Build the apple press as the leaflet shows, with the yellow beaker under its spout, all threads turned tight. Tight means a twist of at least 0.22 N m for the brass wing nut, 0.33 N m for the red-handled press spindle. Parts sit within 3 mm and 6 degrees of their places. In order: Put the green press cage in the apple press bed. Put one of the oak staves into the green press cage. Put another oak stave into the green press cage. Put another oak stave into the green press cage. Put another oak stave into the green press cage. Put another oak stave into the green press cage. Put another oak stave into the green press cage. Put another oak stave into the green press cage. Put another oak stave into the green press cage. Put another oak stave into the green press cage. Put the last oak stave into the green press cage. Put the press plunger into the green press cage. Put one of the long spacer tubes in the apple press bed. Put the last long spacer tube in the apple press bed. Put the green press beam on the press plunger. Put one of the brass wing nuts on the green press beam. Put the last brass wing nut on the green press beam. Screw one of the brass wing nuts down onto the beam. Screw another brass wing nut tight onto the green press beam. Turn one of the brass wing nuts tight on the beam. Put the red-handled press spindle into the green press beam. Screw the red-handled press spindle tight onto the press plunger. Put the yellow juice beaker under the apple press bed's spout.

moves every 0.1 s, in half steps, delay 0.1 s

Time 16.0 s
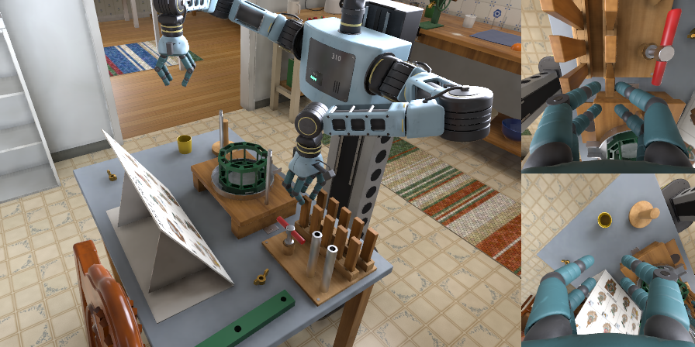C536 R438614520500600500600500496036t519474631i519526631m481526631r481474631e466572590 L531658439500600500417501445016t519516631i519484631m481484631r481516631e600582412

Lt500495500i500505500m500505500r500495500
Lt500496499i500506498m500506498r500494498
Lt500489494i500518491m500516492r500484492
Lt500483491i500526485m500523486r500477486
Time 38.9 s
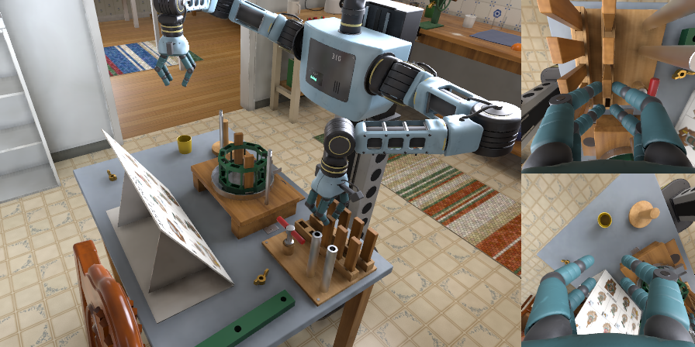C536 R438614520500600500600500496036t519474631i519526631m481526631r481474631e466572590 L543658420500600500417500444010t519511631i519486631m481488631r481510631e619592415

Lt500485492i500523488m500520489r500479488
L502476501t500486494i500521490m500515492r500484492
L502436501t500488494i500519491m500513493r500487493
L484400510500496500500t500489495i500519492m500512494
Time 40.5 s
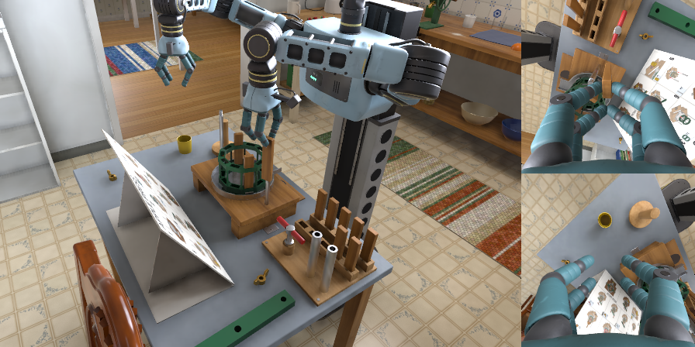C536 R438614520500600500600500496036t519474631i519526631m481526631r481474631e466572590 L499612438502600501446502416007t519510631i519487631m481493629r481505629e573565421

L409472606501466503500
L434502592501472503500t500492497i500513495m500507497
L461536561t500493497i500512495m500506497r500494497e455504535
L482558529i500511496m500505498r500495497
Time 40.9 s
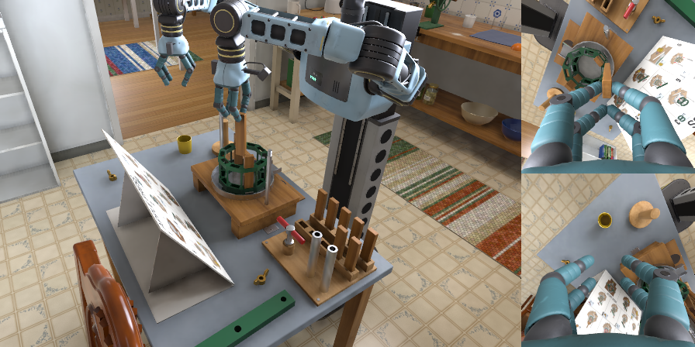C536 R438614520500600500600500496036t519474631i519526631m481526631r481474631e466572590 L483607453502600502462502407007t519510631i519487631m481493629r481505629e557561433

L495566509t500494497r500495498
L502554501i500510496m500505498r500496498
hold
L504516500t500493497i500512495m500506497r500494497
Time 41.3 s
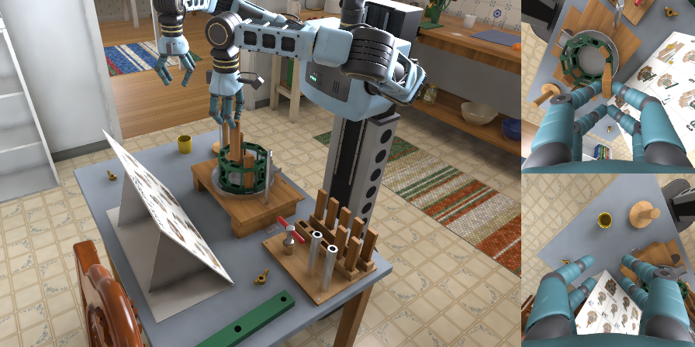C536 R438614520500600500600500496036t519474631i519526631m481526631r481474631e466572590 L481615457501600502466502406007t519510631i519487631m481493629r481505629e554563434

Lt500492497i500513495m500507497r500493497
Li500514494m500508496r500492496
hold
hold
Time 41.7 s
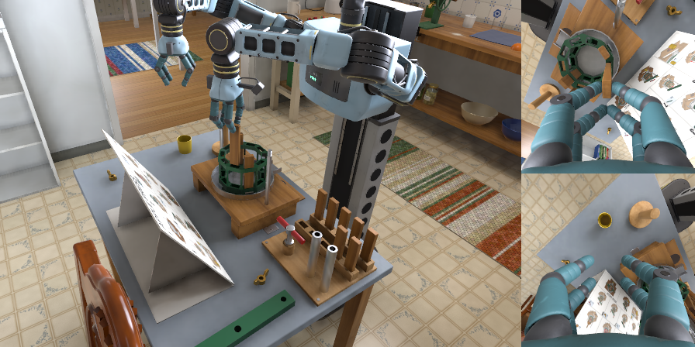C536 R438614520500600500600500496036t519474631i519526631m481526631r481474631e466572590 L481618457500600502466502406007t519510631i519487631m481493629r481505629e554564433

hold
hold
L505498498
hold
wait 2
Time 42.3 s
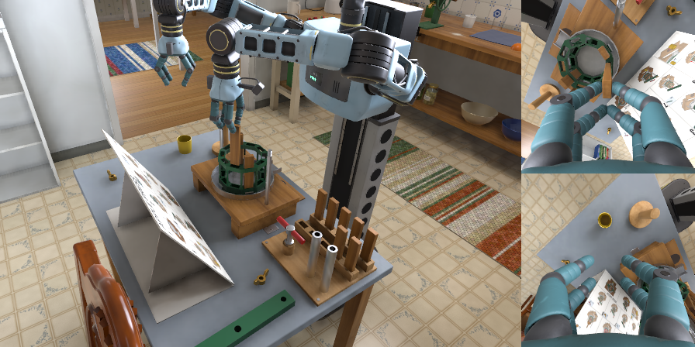C536 R438614520500600500600500496036t519474631i519526631m481526631r481474631e466572590 L481618457500600502466502406007t519510631i519487631m481493629r481505629e554564433

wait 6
L501502498498500499500
L501504498
L501508498
L503510499
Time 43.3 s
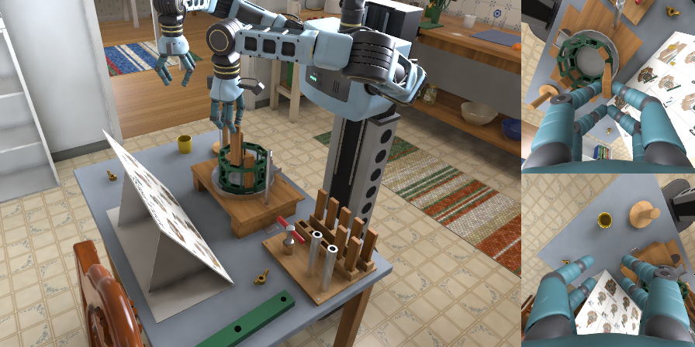C536 R438614520500600500600500496036t519474631i519526631m481526631r481474631e466572590 L481618456501600501466502406007t519510631i519487631m481493629r481505629e554564433

L503514499
L503514499
hold
L503506499
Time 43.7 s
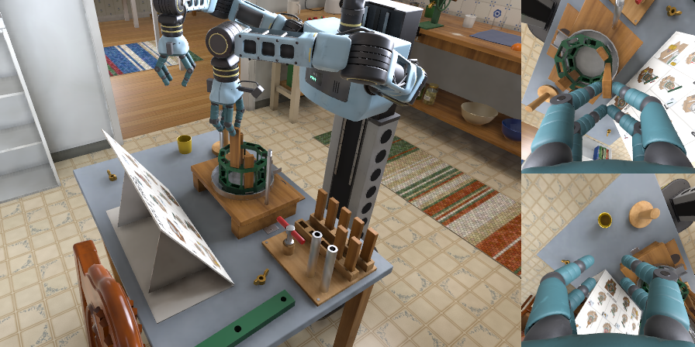C536 R438614520500600500600500496036t519474631i519526631m481526631r481474631e466572590 L481620456501600501466501406007t519510631i519487631m481493629r481505629e554565433

hold
hold
hold
L504514500
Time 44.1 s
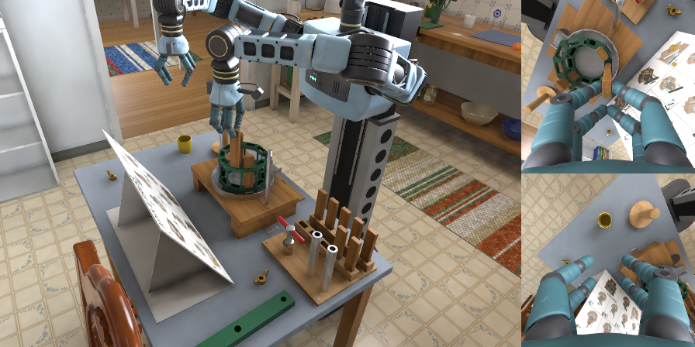C536 R438614520500600500600500496036t519474631i519526631m481526631r481474631e466572590 L481621456501600501466501406007t519510631i519487631m481493629r481505629e554565433

L504530500
L504552500
L503566499
L502570501
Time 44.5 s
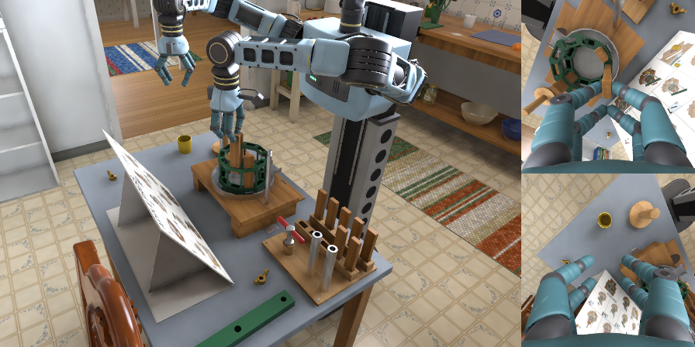C536 R438614520500600500600500496036t519474631i519526631m481526631r481474631e466572590 L481626456501600501466501406007t519510631i519487631m481493629r481505629e554566432

L502566501
L502556501
L504544500
L504534500
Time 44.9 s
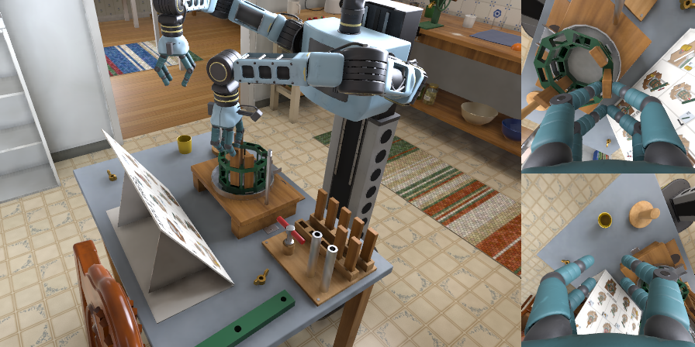C536 R438614520500600500600500496036t519474631i519526631m481526631r481474631e466572590 L481636456501600501466501406007t519510631i519487631m481493629r481505629e553570431

L504526500
hold
hold
hold
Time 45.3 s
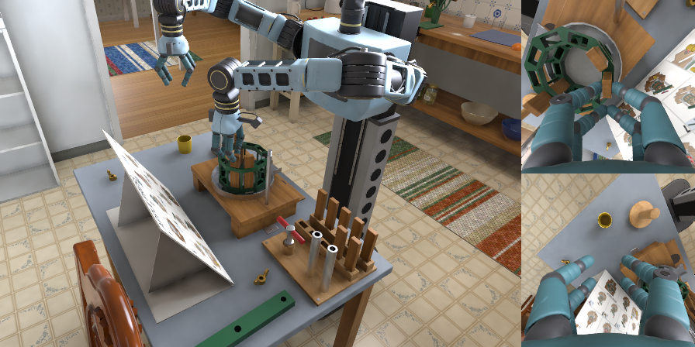C536 R438614520500600500600500496036t519474631i519526631m481526631r481474631e466572590 L481640456501600501466501406007t519510631i519487631m481493629r481505629e552572431

hold
L503500499
hold
Lt500494498i500511496m500506498r500494498
Lt500498499i500504499m500502499r500498499
Lt500501500i500499500m500499500r500501500
Lt500503500i500497500m500497500r500503500
Lt500505500i500495500m500495500r500505500
Lt500508500i500492500m500492501r500510501
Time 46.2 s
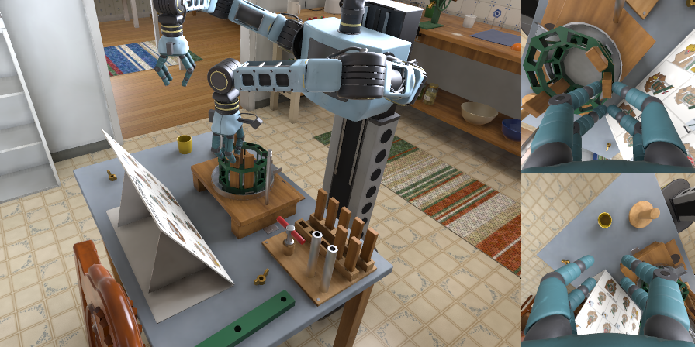C536 R438614520500600500600500496036t519474631i519526631m481526631r481474631e466572590 L481640456501600501466501406011t519512631i519485631m481491629r481507629e552573430

Lt500506500i500495500m500492501r500510501
Li500499500r500508501
Lm500496501r500505501
hold
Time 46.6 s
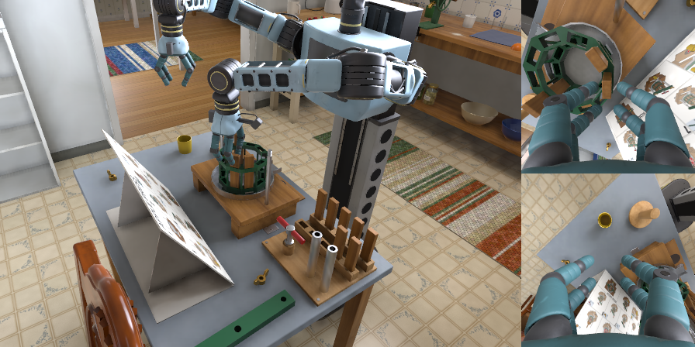C536 R438614520500600500600500496036t519474631i519526631m481526631r481474631e466572590 L481640456501600501466501406023t519519631i519480631m481483630r481517631e552573430

L502494501m500498501
L502474501r500501500
L504450493499502502500r500501500
L517440455499508502500
L531444410499516502500
